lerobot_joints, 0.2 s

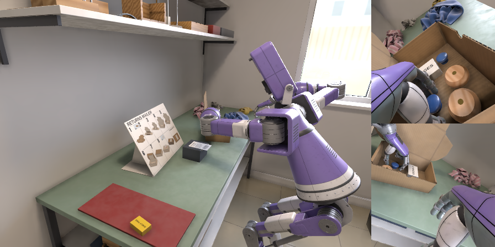R joints 87 124 -56 136 97 -42 16, 351 -390 950, 0 1 -100, 100 8 0, 59, tips 15 10 124, 21 84 125, 4 84 125, -12 84 122. L joints 113 6 -89 72 73 -51 11, 580 -150 819, 0 0 -100, -54 84 0, 44, tips 15 -16 124, 24 -75 125, 6 -75 126, -10 -41 63. Torso joints 324. Base. Camera -183 1052 1410, 61 -71 -34, -75 -66 2
{"right_j1.pos": 87.1, "right_j2.pos": 124.4, "right_j3.pos": -55.7, "right_j4.pos": 135.5, "right_j5.pos": 96.8, "right_j6.pos": -42.2, "right_j7.pos": 16.1, "right_grip.pos": 62, "right_thumb_x.pos": 14.8, "right_thumb_y.pos": 9.6, "right_thumb_z.pos": 124.4, "right_index_x.pos": 21.1, "right_index_y.pos": 83.8, "right_index_z.pos": 125.4, "right_middle_x.pos": 3.6, "right_middle_y.pos": 84.2, "right_middle_z.pos": 125.5, "right_ring_x.pos": -12.1, "right_ring_y.pos": 84.3, "right_ring_z.pos": 121.5, "left_j1.pos": 113.0, "left_j2.pos": 6.0, "left_j3.pos": -88.6, "left_j4.pos": 71.8, "left_j5.pos": 73.1, "left_j6.pos": -50.7, "left_j7.pos": 11.2, "left_grip.pos": 46, "left_thumb_x.pos": 15.0, "left_thumb_y.pos": -16.1, "left_thumb_z.pos": 124.5, "left_index_x.pos": 23.9, "left_index_y.pos": -75.0, "left_index_z.pos": 125.4, "left_middle_x.pos": 6.0, "left_middle_y.pos": -75.3, "left_middle_z.pos": 125.9, "left_ring_x.pos": -9.9, "left_ring_y.pos": -40.8, "left_ring_z.pos": 63.2, "t1.pos": 324.5, "forward.pos": 0.0, "left.pos": 0.0, "turn_left.pos": 0.0}

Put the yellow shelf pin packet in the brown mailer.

{"right_j1.pos": 87.1, "right_j2.pos": 124.4, "right_j3.pos": -55.7, "right_j4.pos": 135.5, "right_j5.pos": 96.8, "right_j6.pos": -42.2, "right_j7.pos": 16.1, "right_grip.pos": 62, "right_thumb_x.pos": 14.9, "right_thumb_y.pos": 9.4, "right_thumb_z.pos": 124.4, "right_index_x.pos": 21.0, "right_index_y.pos": 83.8, "right_index_z.pos": 125.4, "right_middle_x.pos": 3.6, "right_middle_y.pos": 84.3, "right_middle_z.pos": 125.5, "right_ring_x.pos": -12.0, "right_ring_y.pos": 84.4, "right_ring_z.pos": 121.5, "left_j1.pos": 113.1, "left_j2.pos": 6.0, "left_j3.pos": -88.5, "left_j4.pos": 71.9, "left_j5.pos": 73.2, "left_j6.pos": -50.8, "left_j7.pos": 11.2, "left_grip.pos": 44, "left_thumb_x.pos": 14.9, "left_thumb_y.pos": -18.2, "left_thumb_z.pos": 124.5, "left_index_x.pos": 23.9, "left_index_y.pos": -74.9, "left_index_z.pos": 125.4, "left_middle_x.pos": 6.0, "left_middle_y.pos": -76.1, "left_middle_z.pos": 124.9, "left_ring_x.pos": -9.9, "left_ring_y.pos": -40.5, "left_ring_z.pos": 64.8, "t1.pos": 324.5, "forward.pos": 0.0, "left.pos": -0.1, "turn_left.pos": 0.0}
